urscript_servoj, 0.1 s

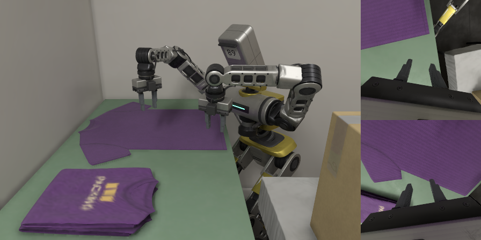R joints 138 16 -128 61 -41 98 -55, 499 -150 980, 0 0 -100, -100 5 0, 45. L joints 145 30 -124 92 -33 91 -108, 383 127 948, -16 -12 -98, -42 91 -4, 45. Torso joints 175. Base. Camera 1060 813 1371, -56 -74 -38, -79 61 -2
servoj([2.4115, 0.2834, -2.2337, 1.0655, -0.7144, 1.7035, -0.9633]) # right
rq_move(152) # right
servoj([2.5358, 0.5181, -2.1644, 1.6097, -0.5759, 1.5818, -1.8854]) # left
rq_move(151) # left
set_torso([0.175])
set_base([0.000, 0.000, 0.0000])

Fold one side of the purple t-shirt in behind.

servoj([2.3759, 0.2916, -2.2221, 1.0441, -0.7510, 1.6371, -0.8315]) # right
servoj([2.5168, 0.5365, -2.1317, 1.6537, -0.5811, 1.5612, -1.8006]) # left
set_base([0.000, 0.000, -0.0004])
